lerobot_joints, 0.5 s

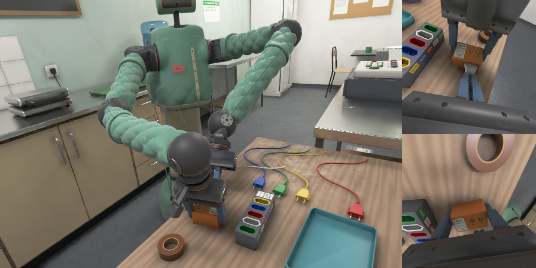R joints 73 20 -59 47 -105 103 62, 1020 -221 25, -20 17 -97, -64 -77 0, 70. L joints 101 9 -123 81 -116 26 59, 956 -183 35, 55 -44 -71, -63 -78 0, 5. Torso joints 587. Camera 1470 -355 445, -88 27 -39, 33 94 -8
{"right_j1.pos": 73.1, "right_j2.pos": 20.2, "right_j3.pos": -59.4, "right_j4.pos": 46.7, "right_j5.pos": -105.4, "right_j6.pos": 102.6, "right_j7.pos": 62.3, "right_grip.pos": 63, "left_j1.pos": 100.7, "left_j2.pos": 9.0, "left_j3.pos": -122.7, "left_j4.pos": 80.5, "left_j5.pos": -116.2, "left_j6.pos": 26.3, "left_j7.pos": 58.6, "left_grip.pos": 5, "t1.pos": 586.9}

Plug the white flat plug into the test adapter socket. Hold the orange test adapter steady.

{"right_j1.pos": 73.1, "right_j2.pos": 20.1, "right_j3.pos": -59.4, "right_j4.pos": 46.7, "right_j5.pos": -105.4, "right_j6.pos": 102.6, "right_j7.pos": 62.3, "right_grip.pos": 85, "left_j1.pos": 100.5, "left_j2.pos": 9.3, "left_j3.pos": -122.4, "left_j4.pos": 80.9, "left_j5.pos": -117.7, "left_j6.pos": 26.5, "left_j7.pos": 59.5, "left_grip.pos": 21, "t1.pos": 586.7}
